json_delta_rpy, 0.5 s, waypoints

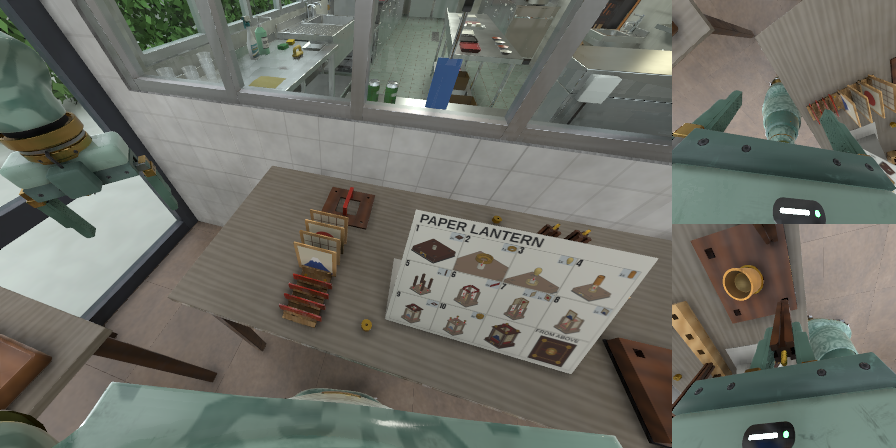R 161 -640 1005, -1 0 -100, -99 17 1, 24. L 349 364 1137, 0 0 -100, 57 -82 0, 110. Base. Camera 129 6 1410, 64 5 -77, 8 -100 0

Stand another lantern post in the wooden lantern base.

{"right": {"position": {"x": -3.2, "y": 0.4, "z": -10.7}, "rotation": {"roll": 0.0, "pitch": 0.0, "yaw": -0.5}, "grip": 0.00}, "left": {"position": {"x": 0.2, "y": 0.1, "z": -0.1}}}
